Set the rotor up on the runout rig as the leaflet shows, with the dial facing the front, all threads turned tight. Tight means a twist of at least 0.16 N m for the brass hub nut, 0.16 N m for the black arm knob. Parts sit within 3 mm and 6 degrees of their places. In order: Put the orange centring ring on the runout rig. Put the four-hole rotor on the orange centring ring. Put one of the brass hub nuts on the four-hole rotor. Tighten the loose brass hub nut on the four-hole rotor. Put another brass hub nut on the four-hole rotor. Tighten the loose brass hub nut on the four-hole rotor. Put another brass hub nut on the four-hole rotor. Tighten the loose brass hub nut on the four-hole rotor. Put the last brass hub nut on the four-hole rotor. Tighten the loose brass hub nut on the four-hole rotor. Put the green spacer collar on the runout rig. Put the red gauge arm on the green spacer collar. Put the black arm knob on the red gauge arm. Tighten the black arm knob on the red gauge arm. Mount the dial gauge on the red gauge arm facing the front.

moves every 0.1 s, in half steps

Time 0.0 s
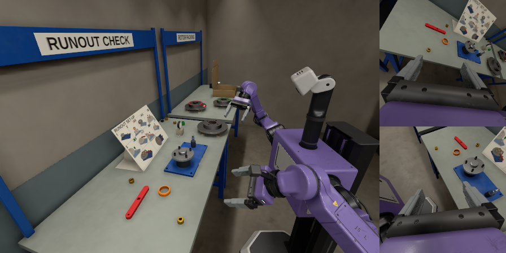C526 R557606489449563441420492560094e625638554 L527609361434555551538465586094e612629286

hold
R500496500 L500496500
R500486500e500486500 L500486500e500486500
R500472500e500472500 L500472500e500472500
R500458500e500458500 L500458500e500458500
R500446500e497448500 L502446501e497450500
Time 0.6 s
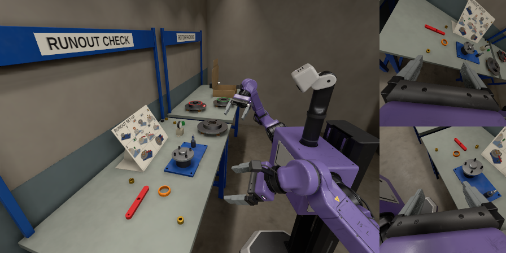C526 R557602489449563441420492560094e625633554 L527604361434555551538465586094e611625286

R500440500e496442502 L500440500e497444500
R500444500e497446500 L500444500e500446500
R500448500e500448500 L500448500e500448500
R500450500e500450500 L500450500e500450500
R501450498e500450500 L500450500e500452500
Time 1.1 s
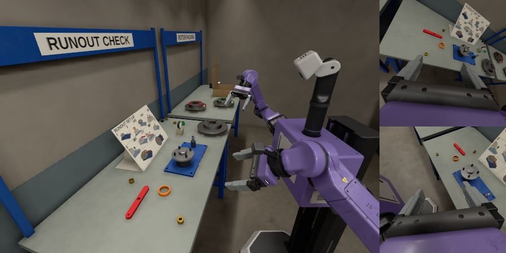C526 R557589489449563441420492560094e624620554 L528591361434555551538465586094e611612286

R501454498e500454500 L500454500e500454500
R500456500e500456500 L500454500e500456500
R500458500e500458500 L500458500e500458500
R500458500e500458500 L500458500e500458500
R500460500e501460498 L500460500e503460500
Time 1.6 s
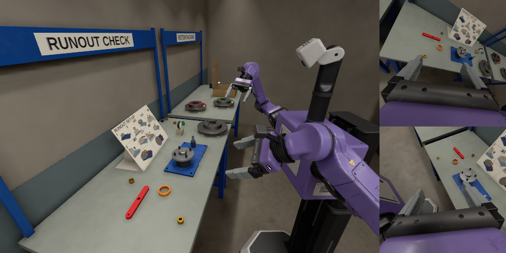C526 R557578489449563441420492560094e624610554 L527581361434555551538465586094e611602286

R500454500e500454500 L501452498e500454500
R500452500e500454500 L501452498e500454500
R500458500e503456500 L500458500e503456500
R500470500e507468498 L500472500e506466500
L500486500
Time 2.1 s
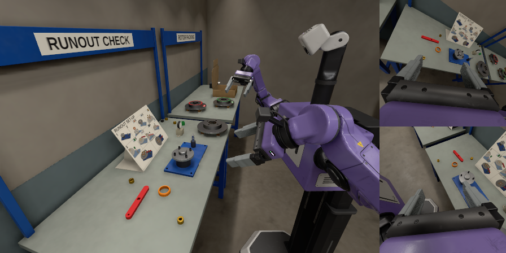C526 R557569489450563441420492560094e625600554 L528571361434555551538465586094e611592286

hold
hold
hold
hold
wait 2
L500498503503500500500
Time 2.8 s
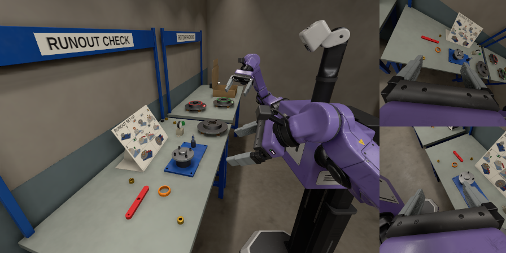C526 R557568489449563441420492560094e625600554 L528571361434555551538465586094e612592286

L502496510508500497500
L506492518519500493500
L509486529529500488500
L514480539540498484500
L518472547551498478500
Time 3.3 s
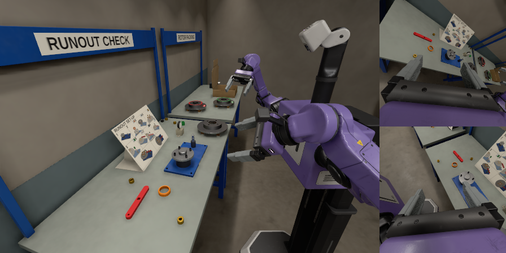C526 R557568489449563441420492560094e625600554 L529568366437550560534449579094e612592286

L521462552563498473500
L524450555573500465500
L525440553582500457500
L525428551590502451500
L524416542598504442500
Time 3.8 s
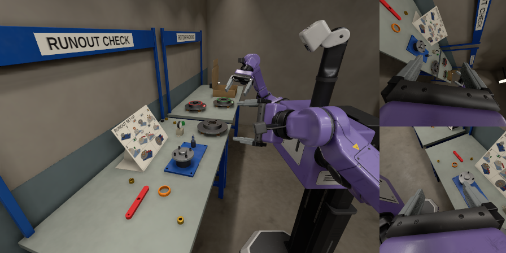C526 R557568489449563441420492560094e625600554 L534557378447524581511407535094e612593286

L521406531604506434500
L515398516611508426500
L508394497617512419500
L495394475623516413500
L481400452626520408500
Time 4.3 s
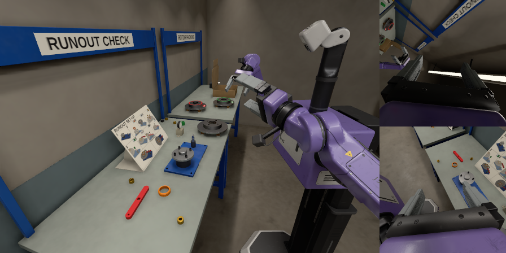C526 R557568489449563441420492560094e625600554 L537534381453476585454424454094e613594286

L467412432632524405500
L451432413638528405500
L438456397640530404500
L428486385645530406500e502512501
L423518378648528408500
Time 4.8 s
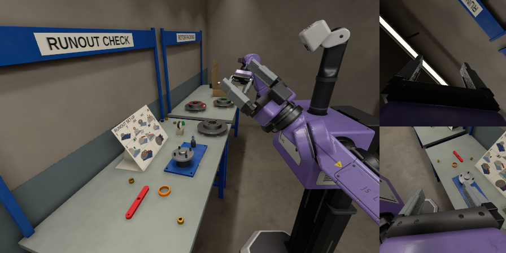C526 R557568489449563441420492560094e625600554 L525520361434442548426542448094e613597286

L423552378649524412500
L426586384651518416500
L433618394651510419500
L446646409649502422500
L465664427645494424500
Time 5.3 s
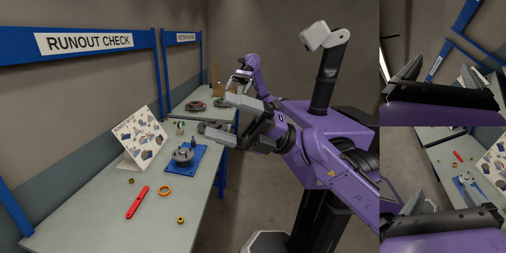C526 R557568489449563441420492560094e625600554 L509540336405470500473584547094e614600287

L486676446639484427500
L507674458625474431500
L524662460599466434500
L540640460570462437500
L548620462548466438500
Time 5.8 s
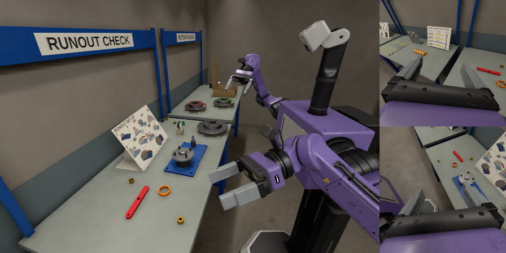C526 R557568489450563441420492560094e625600554 L511578324408532480486522597094e615603287

L556602469537470442500
L559590477530474447500
L561576487526478451500
L559564496524482454500
L555552500521484460500
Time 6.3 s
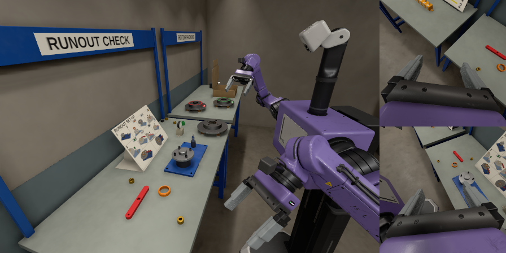C526 R557568489449563441420492560094e625600554 L524598320433571477473505596094e616603287

L549542505519488466500
L541534504516490472500
L533524505511492478500
L526516504509494484500
hold
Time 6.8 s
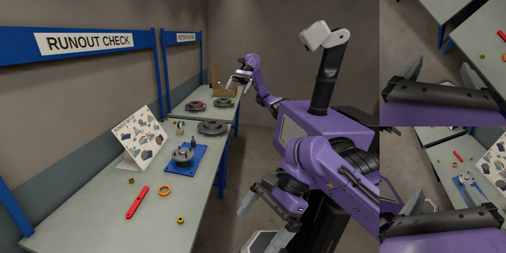C526 R557568489449563441420492560094e625600554 L533605321451585482465500594094e617602287

L506504502502500494500
hold
hold
L500500500500500500500
hold
R500502500500500500491
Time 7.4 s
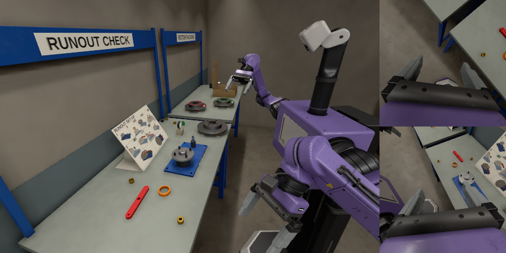C526 R557568489449563441420492560094e625600554 L534606321453587483465500594094e617602287

R491510495501502498500
R479520487501504496500e504488501
R458540472502508494500
R440560459502512491500
R428574451502512491500
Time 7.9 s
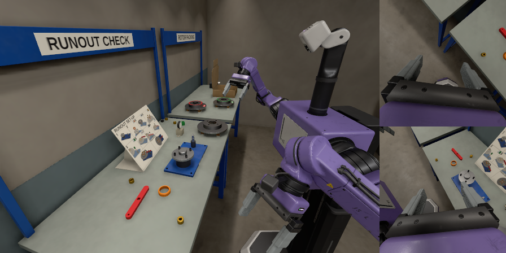C526 R551575485449566444423494563085e624597554 L534606321453587483465500594094e616602287

R422580446502514491500
R421582445504514493500 L500500500
R421582445504514493500
R419582446504514493500
R419582446502514494500
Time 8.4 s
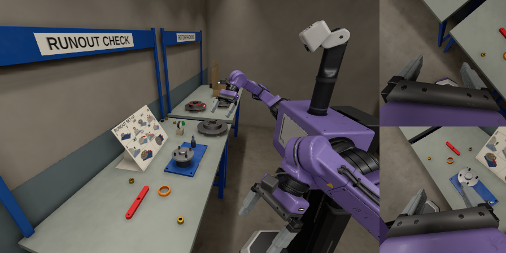C526 R533593472449571451429498571085e614587554 L534606321453587483465500594094e617602287

R419582446502514494500
R419582446502514494500
R419582446502514494500
R419580446502516494500
R419580446502516494500
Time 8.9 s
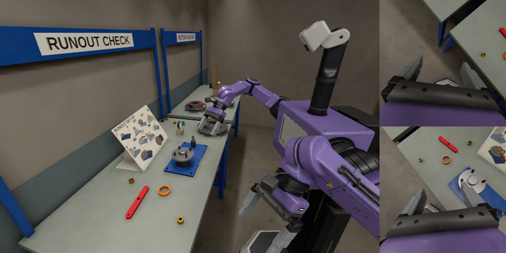C526 R514612460448575459437500578085e594575548 L534606321453587483465500594094e617602287

R419582446502516494500
R419582446502514494500
R419582446504514495500
R419580446503516497500
R418580445503516497500
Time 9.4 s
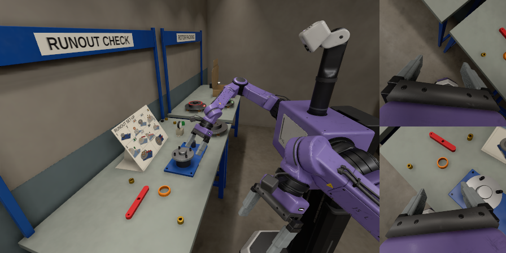C526 R495631447448579467447501585085e571571532 L534606321453587483465500594094e616602287

R418580445503516497500
R419580446503516497500
R419580446503516497500
R419578446503516497500
R421576448504516498500
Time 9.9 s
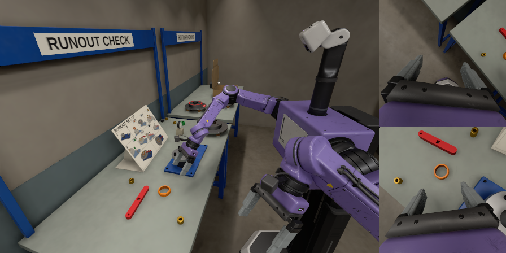C526 R477650434448582475458501591085e554579511 L534606321453587483465500594094e616602287

R427570453504516498500
R443554465503512500500
R460534476500510500500
R478516489502506501500
hold
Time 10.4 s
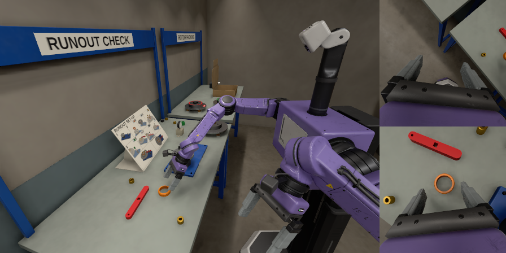C526 R465661426448583481466500594085e548588494 L534606321453587483465500594094e616602287

hold
hold
hold
hold
R493510499
R486520498
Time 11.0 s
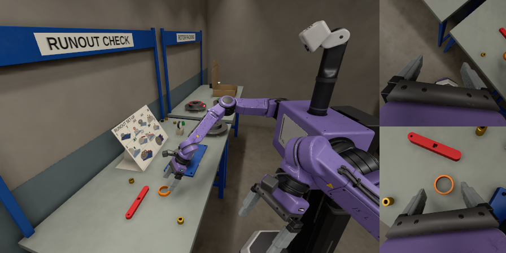C526 R464662426447583482466499594085e548588494 L534606321453587483465500594094e617602287

R475536495498500499500
R470544492
R471544494
R475534495499502502500
R487520497
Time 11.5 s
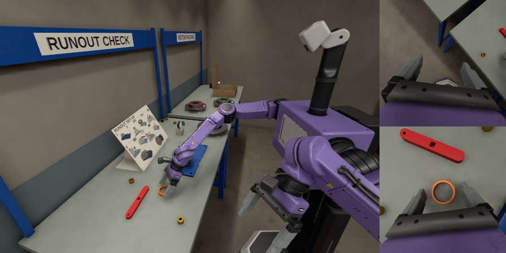C526 R458671425448583481467500594085e547596486 L534606321453587483465500594094e617602287

hold
hold
hold
hold
R499500502500500500467
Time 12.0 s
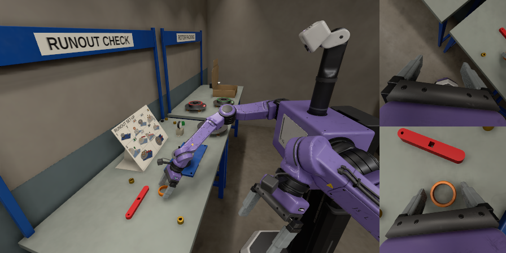C526 R458672425447583481467500594082e547597486 L534606321453587483465500594094e617602287

hold
hold
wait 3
R500484500
R502466504
R505434515501504498500
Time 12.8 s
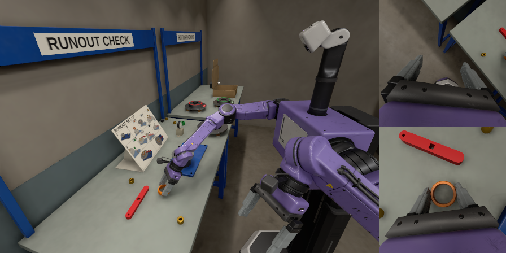C526 R458669425447583481467500594061e547596486 L534606321453587483465500594094e617602287

R512410529500510497500
R516392543500520497500
R524390555501526496500
R531402574501528496500
R539422592501530496500
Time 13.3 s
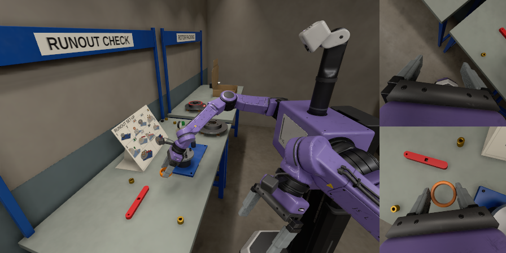C526 R462647435446584489481501598061e550580497 L534606321453587483465500594094e617602287

R545448610501530498500
R549468618501530498500
R550484622501530498500
R552494624501530498500
R552502621502530501500
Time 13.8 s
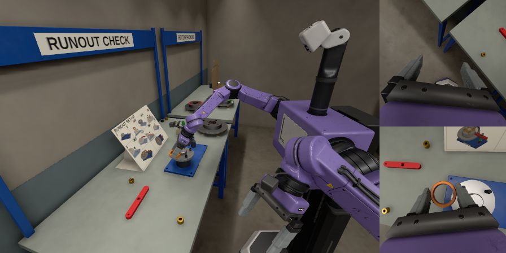C526 R473639461445584502504501600061e560570517 L534606321453587483465500594094e617602287

R547508611502530501500
R538512585502526501500
R524514558502520501500
R512512529
hold
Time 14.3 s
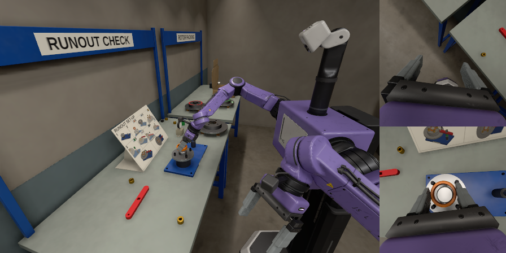C526 R480641479445583512522501598061e568570528 L534606321453587483465500594094e617602287

hold
hold
hold
R503510500
R504518498
R504524498
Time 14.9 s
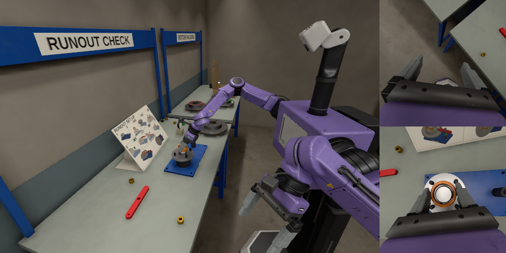C526 R481643479445583512522500598061e567570528 L534606321453587483465500594094e617602287

R501524498
R500524500
R500522500
R500522500
R500520500
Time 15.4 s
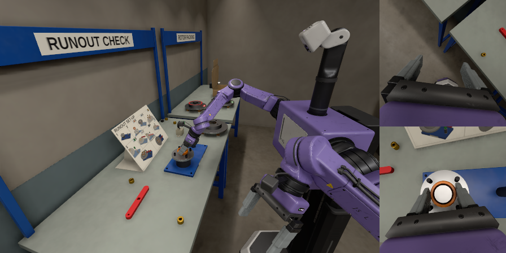C526 R481649479445583512522500598061e566573527 L534606321453587483465500594094e617602287

R500514500
hold
hold
R502502501501502498513
hold
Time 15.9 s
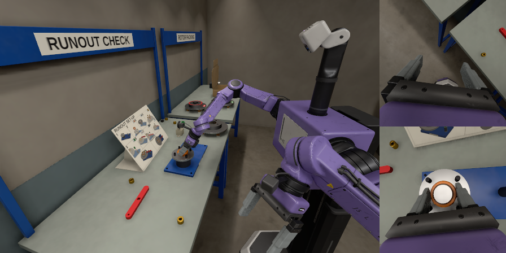C526 R481650479445583512522500597072e566573527 L534606321453587483465500594094e617602287

R500502500500500500500
hold
R500494500 L500498500
R500484500 L500496500
R500466500 L500496500
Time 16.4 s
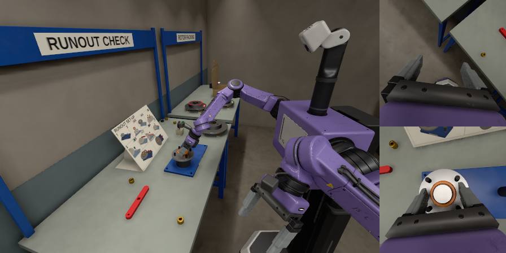C526 R481649479445583512522500597074e566573527 L534606321453587483465500594094e616602287

R500446500 L500494500
R500428500
R500420500
R500428500
R500446500
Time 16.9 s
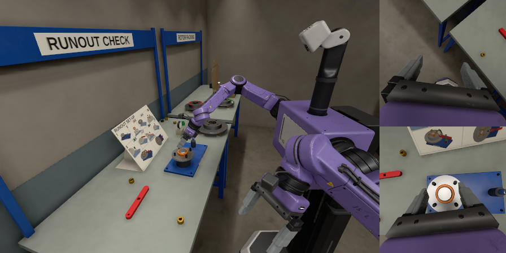C526 R481634479445583512522501598074e569567528 L534605321453587483465500594094e616601287

R499468502
hold
hold
R500500500
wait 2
B500500499
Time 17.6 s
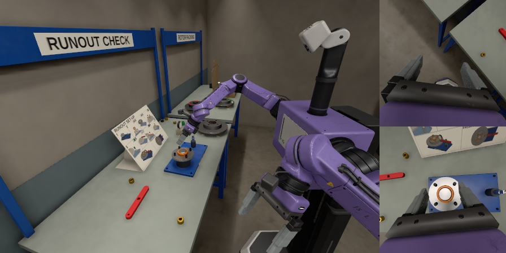C526 R481630479445583512522500597074e570565528 L534605321453587483465500594094e616601287

B502500494
B504500487
B506500480
L497500503 B508500473
R500500503 B510500467
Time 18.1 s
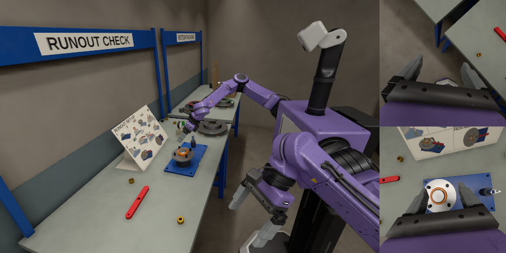C526 R482630487446583515528500596074e574565531 L526605327452587485470500596094e607601288

B512500460
B513499454
L499500502 B515499448
R500502503 B517499444
B519499440
